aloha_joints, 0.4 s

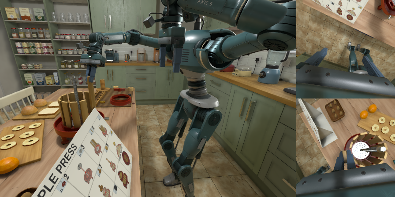R joints 102 5 -106 55 -65 59 167, 624 48 325, 24 38 -89, 85 -53 0, 10. L joints 126 73 -97 122 114 -107 52, 329 307 420, 0 0 -100, 0 -100 0, 110. Torso joints 464. Base. Camera 545 781 490, -27 -90 -35, -96 28 2
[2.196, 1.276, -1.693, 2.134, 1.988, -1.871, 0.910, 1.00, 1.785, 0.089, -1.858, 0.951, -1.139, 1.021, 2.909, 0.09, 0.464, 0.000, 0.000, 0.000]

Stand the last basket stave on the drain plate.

[2.196, 1.276, -1.693, 2.135, 1.989, -1.871, 0.911, 1.00, 1.669, 0.087, -1.894, 0.924, -1.179, 0.925, 2.870, 0.00, 0.465, 0.000, 0.000, 0.000]
